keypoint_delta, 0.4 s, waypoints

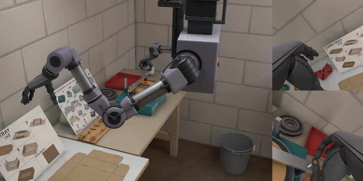R 57 1003 2442, 0 100 0, -81 0 59, 7, tips 16 29 108, 22 59 109, 5 45 64, -12 42 58, -28 40 52. L -392 675 1335, 0 100 0, 97 0 -24, 96, tips 15 12 123, 26 -105 124, 5 -106 125, -16 -106 122, -40 -102 103. Base. Camera 1202, -1 43 90, 100 1 0

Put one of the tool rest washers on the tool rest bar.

R499507502494500504506500495t501504498i499496498m500500500r500500500l500500500 L500500500t500500500 B500500500
